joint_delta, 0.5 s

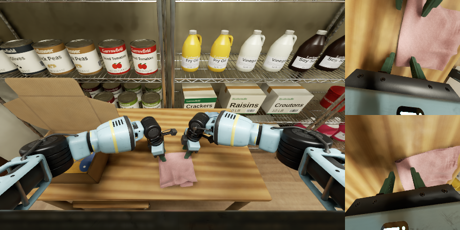R joints 75 22 -92 79 -100 68 141, 461 -67 833, -7 20 -98, -99 -10 5, 43. L joints 70 21 -85 83 71 -71 -23, 446 46 831, -3 -21 -98, -99 -9 5, 42. Torso joints 510. Base. Head 0 44. Camera 105 0 1439, 72 0 -69, 0 -100 0

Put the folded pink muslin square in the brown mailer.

R489494496482495488490500 L498495485485502519495500 B500500500 E500500
